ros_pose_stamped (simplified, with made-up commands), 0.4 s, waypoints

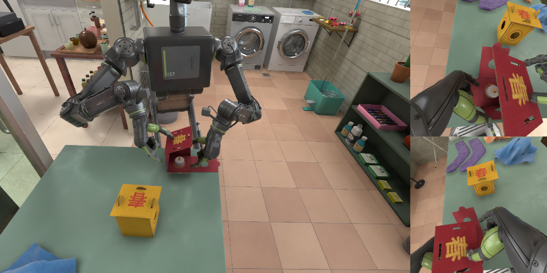R 455 -126 106, 13 73 -67, 72 -53 -45, 51, tips 15 2 124, 15 92 125, 6 43 74, -10 40 66, -21 39 60. L 441 -27 35, -40 -61 -68, -87 3 48, 50, tips 15 0 124, 16 -88 126, 6 -44 72, -10 -40 65, -21 -39 59. Base. Camera 1010 -164 619, -73 24 -64, 26 96 6
right_pose: {position: {x: 0.4546, y: -0.1265, z: 0.1056}, orientation: {x: -0.849, y: -0.335, z: -0.215, w: 0.347}}
right_gripper: {position: 0.0512}
right_thumb: {thumb_x: 0.0153, thumb_y: 0.0016, thumb_z: 0.1237}
right_index: {index_x: 0.0147, index_y: 0.0921, index_z: 0.1251}
right_middle: {middle_x: 0.0061, middle_y: 0.0434, middle_z: 0.0742}
right_ring: {ring_x: -0.0098, ring_y: 0.0402, ring_z: 0.0663}
right_little: {little_x: -0.0214, little_y: 0.0391, little_z: 0.0599}
left_pose: {position: {x: 0.4409, y: -0.0266, z: 0.0345}, orientation: {x: 0.695, y: -0.598, z: 0.054, w: 0.395}}
left_gripper: {position: 0.0504}
left_thumb: {thumb_x: 0.0147, thumb_y: -0.0002, thumb_z: 0.1244}
left_index: {index_x: 0.0160, index_y: -0.0876, index_z: 0.1262}
left_middle: {middle_x: 0.0064, middle_y: -0.0436, middle_z: 0.0725}
left_ring: {ring_x: -0.0097, ring_y: -0.0404, ring_z: 0.0647}
left_little: {little_x: -0.0212, little_y: -0.0389, little_z: 0.0586}
base: {forward: 0.0000, left: 0.0000, turn_left: 0.000}

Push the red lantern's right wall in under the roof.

right_pose: {position: {x: 0.4548, y: -0.1270, z: 0.1054}, orientation: {x: -0.849, y: -0.335, z: -0.215, w: 0.347}}
right_thumb: {thumb_x: 0.0143, thumb_y: 0.0017, thumb_z: 0.1247}
right_index: {index_x: 0.0147, index_y: 0.0923, index_z: 0.1251}
right_middle: {middle_x: 0.0059, middle_y: 0.0432, middle_z: 0.0735}
right_ring: {ring_x: -0.0099, ring_y: 0.0403, ring_z: 0.0664}
right_little: {little_x: -0.0211, little_y: 0.0392, little_z: 0.0599}
left_pose: {position: {x: 0.4399, y: -0.0234, z: 0.0341}, orientation: {x: 0.680, y: -0.626, z: 0.083, w: 0.372}}
left_gripper: {position: 0.0554}
left_thumb: {thumb_x: 0.0147, thumb_y: 0.0008, thumb_z: 0.1244}
left_index: {index_x: 0.0148, index_y: -0.0965, index_z: 0.1252}
left_middle: {middle_x: 0.0064, middle_y: -0.0436, middle_z: 0.0745}
left_ring: {ring_x: -0.0098, ring_y: -0.0405, ring_z: 0.0648}
left_little: {little_x: -0.0209, little_y: -0.0388, little_z: 0.0587}
base: {forward: 0.0001, left: 0.0005, turn_left: 0.000}
